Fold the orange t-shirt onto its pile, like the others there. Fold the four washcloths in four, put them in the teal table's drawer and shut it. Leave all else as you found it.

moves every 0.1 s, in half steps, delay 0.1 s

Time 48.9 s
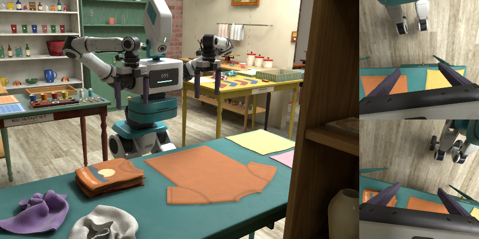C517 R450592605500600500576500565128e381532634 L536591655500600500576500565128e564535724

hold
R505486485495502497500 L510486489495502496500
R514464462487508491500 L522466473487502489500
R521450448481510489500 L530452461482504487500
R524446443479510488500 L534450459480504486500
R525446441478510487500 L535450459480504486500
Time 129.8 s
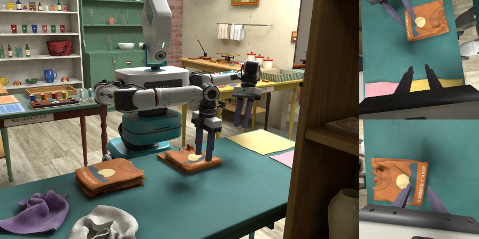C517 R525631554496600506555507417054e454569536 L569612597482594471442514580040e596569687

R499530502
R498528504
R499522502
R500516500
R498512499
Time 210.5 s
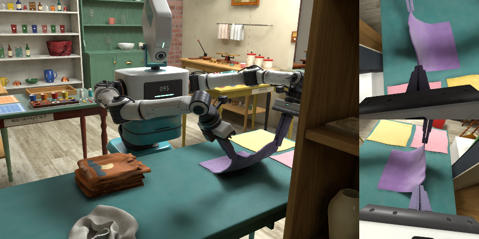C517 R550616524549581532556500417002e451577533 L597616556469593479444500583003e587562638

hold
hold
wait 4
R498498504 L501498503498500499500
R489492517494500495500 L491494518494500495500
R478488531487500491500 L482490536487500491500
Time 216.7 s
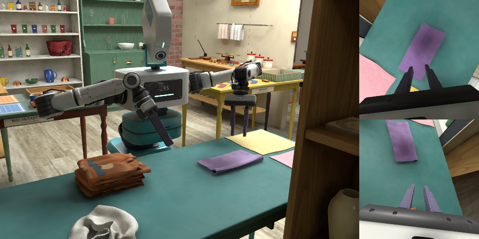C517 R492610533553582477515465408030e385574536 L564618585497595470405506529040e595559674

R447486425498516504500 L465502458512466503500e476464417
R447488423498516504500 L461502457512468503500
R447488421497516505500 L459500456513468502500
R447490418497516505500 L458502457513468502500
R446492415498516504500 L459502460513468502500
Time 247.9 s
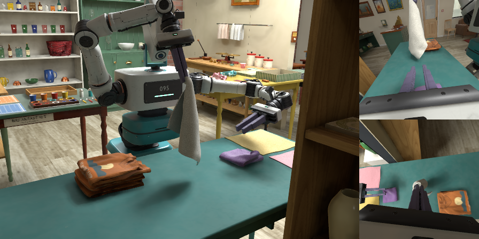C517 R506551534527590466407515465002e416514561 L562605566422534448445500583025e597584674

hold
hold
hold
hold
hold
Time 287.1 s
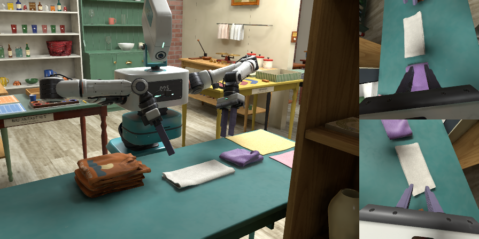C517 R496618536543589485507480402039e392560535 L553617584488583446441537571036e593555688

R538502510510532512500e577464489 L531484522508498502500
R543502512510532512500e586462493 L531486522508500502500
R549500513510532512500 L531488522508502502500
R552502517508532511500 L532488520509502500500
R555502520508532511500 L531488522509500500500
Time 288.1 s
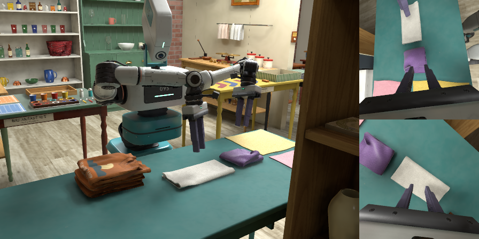C517 R522618545511598487450494414039e442547537 L571609597484590459440524576036e591559698

R557502524508534511500 L541492529508502502500
R555512525506534510500 L546494534509502500500
R553524524504534511500 L549494537510504498500
R553538524501534512500 L552496539510506498500
R550544525500530509500 L552496539509504500500
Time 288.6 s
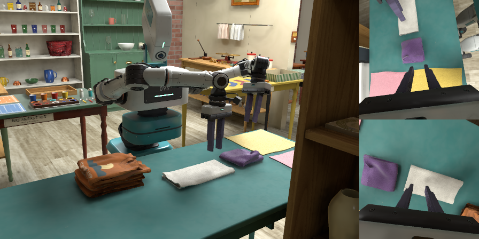C517 R537621552497600493426492433039e465550548 L582607605483593467441517579036e591562701

R531528515500518504500 L534498526506502501500
R510508503
hold
R500500500 L498500499501500498500
R500504500500500500500 L500500500
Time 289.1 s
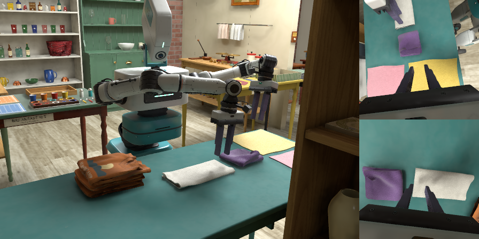C517 R544627555491599494417489445039e476556555 L589607611481594471443513581036e591563702

R500516500
R501532503
R500540504
R498540504
R499538502
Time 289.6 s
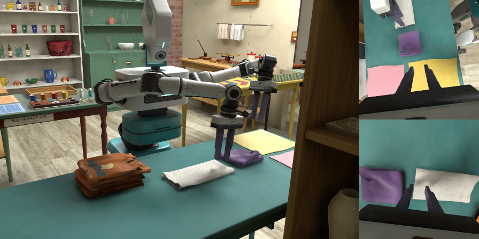C517 R544633556490599494417489445039e476558554 L589607611482594472443514581036e591563702

R499532502
R501524503
R499516502
R500510500
R500506500
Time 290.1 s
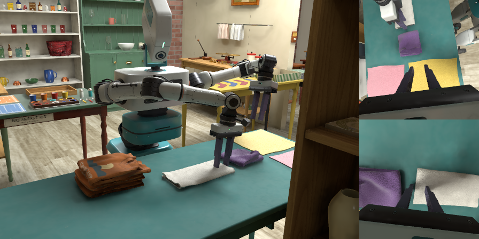C517 R544641557491599494417489445040e476562554 L589607611482594472443514581036e591563702

hold
hold
R495504497500500500493
R489504495
R487504491500500500493
R487504489
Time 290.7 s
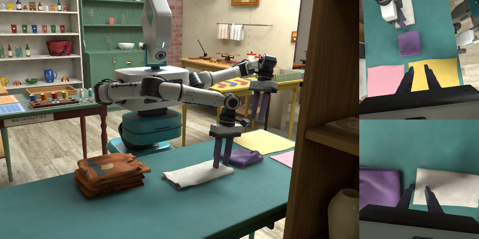C517 R543641556491599493418488445039e476562553 L589607611482594472443514581036e591563702

R488504492
R494504495500500500493
R495504496
R499506497503500499493
hold
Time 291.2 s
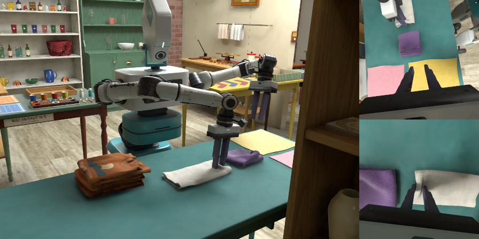C517 R541641555490599493418488445025e474561551 L589607611482594472443514581036e591563702

R500506500500500500493
hold
R500506500500500500494
hold
R502506501501500498497
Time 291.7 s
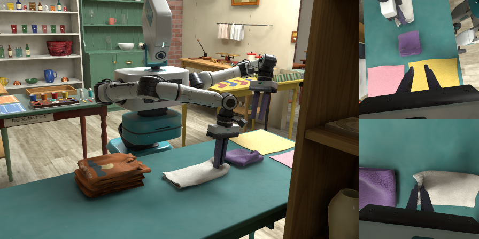C517 R541641554490599493417488445009e474561551 L589607611482594472443514581036e591563702

hold
R502508501501500498497
R498500499503500499500
R491480496507500495500
R485464490510500489497
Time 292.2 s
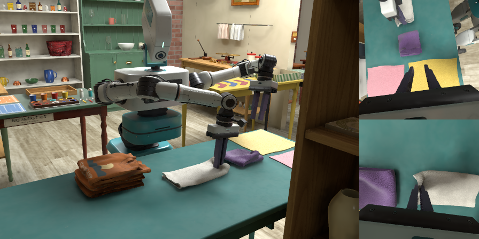C517 R541640554491599494417489445008e473561551 L589607611482594472443514581036e591563702

R482456487512500486500e447472467
R480458486512500486500
R478460485511500487500
R477462484511500487500
R473466482511502487500
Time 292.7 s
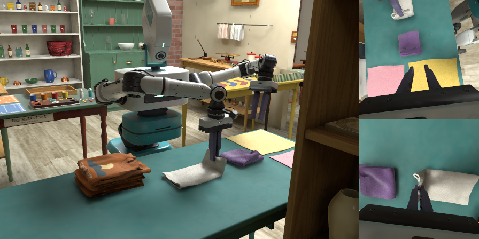C517 R536630551503600503417504444007e459555542 L589607611482594472443514581036e591563702

R471470481512502488500
R469474481512500488500
R470478479511500487500
R469480478511500487500
R466484479512500488500
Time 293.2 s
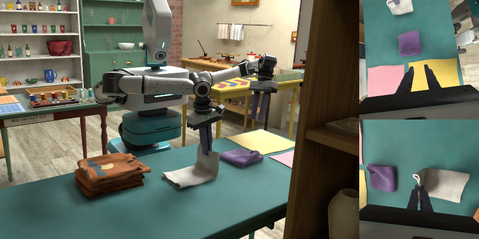C517 R528622546515598514418520446007e443555534 L589607611482594472443514581036e591563702

R467488477512502488500
R467492477511502487500
R466496479510500489500
R466500479510500489500
R467506477511502487500
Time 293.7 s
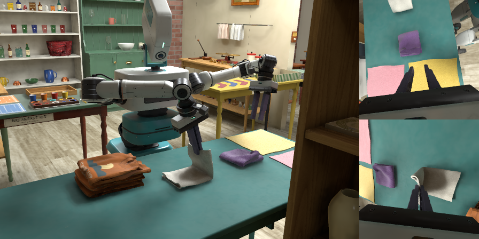C517 R519619539526594523421535449005e427559530 L589607611482594472443514581036e591563702

R467510477512502488497
R469512478512500488500
R469516478511500487500
R469520481512502486500
R471522481512502486500
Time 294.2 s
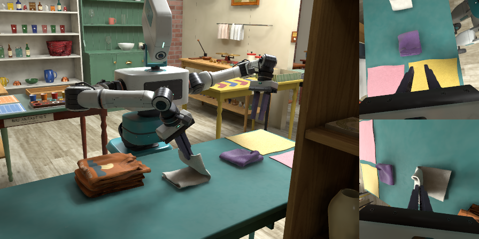C517 R510622533536587533425548454005e413567529 L589607611482594472443514581036e591563702

R475526483512502486500
R477528484511502487500
R478530485511502487500
R480532486511502487500
R482532487512502486500
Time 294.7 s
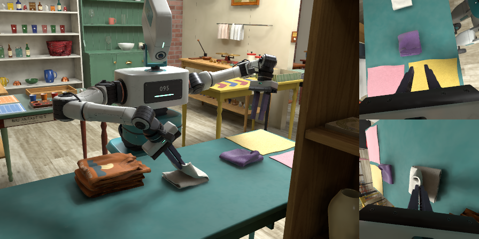C517 R503629528547578540431562461005e402575530 L589607611482594472443514581036e591563702

R487530491509502487500
R491518496
hold
hold
hold
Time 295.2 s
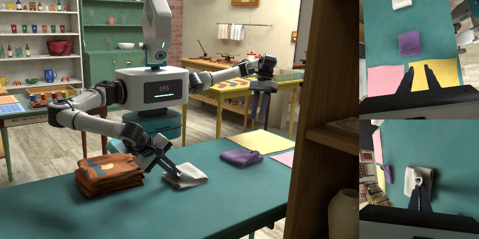C517 R500634526554572544436569466005e397581531 L589607611482594472443514581036e591563702

hold
R498498499
R496498498
R495500497503500499500
R495502497
hold
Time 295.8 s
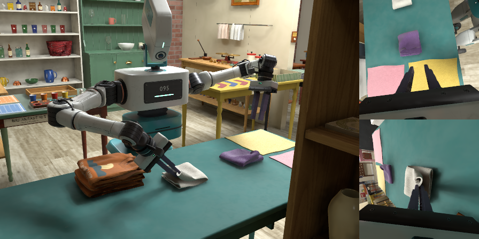C517 R500634526554572545436569466005e397581531 L589607611482594472443514581036e591563702

hold
hold
R502500501500500500519
hold
hold
hold
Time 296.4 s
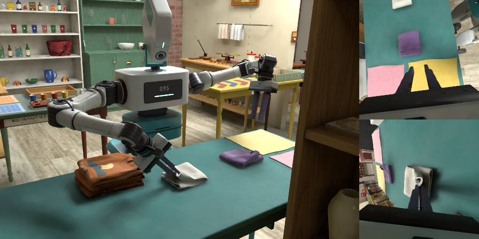C517 R499634526554572545436569466014e397581531 L589607611482594472443514581036e591563702

hold
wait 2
R498498499
R496496498
R495492496
R493486492
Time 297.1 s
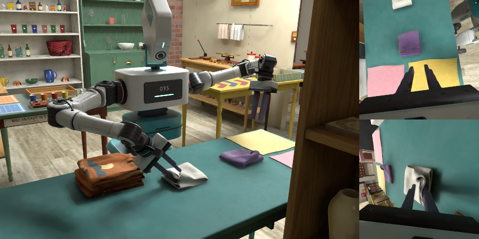C517 R499634526554571545436569466024e397581531 L589607611482594472443514581036e591563702

R486478488
R481472484496500503500
R478466481493498510500e502472501
R480458481489498519500e512458497
R484450483485496526500 Le498496504
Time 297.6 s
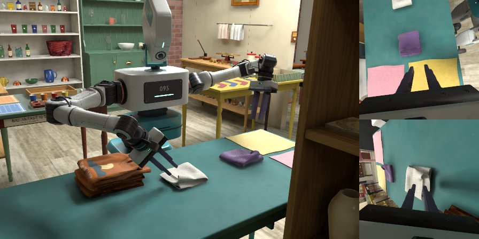C517 R495628522551574543434566464024e396577531 L589607611482594472443514581036e591563702

R489444486481496531500
R496440489480496532500
R499452493486498524500
R501478498492498512500
R498496499
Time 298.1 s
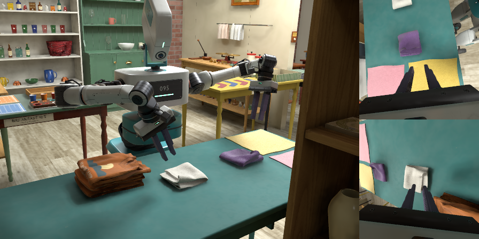C517 R493613519530590531422542454024e406564530 L589607611482594472443514581036e590563702

hold
hold
B499500499
B499500494
B498500487
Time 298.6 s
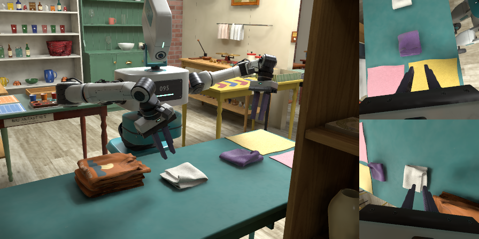C517 R492613519529591530422540453024e406563530 L589607611482594472444514581036e590563702

B497500479
B496500473
B496500467
L499500497 B495500460
R498502499 B494500454
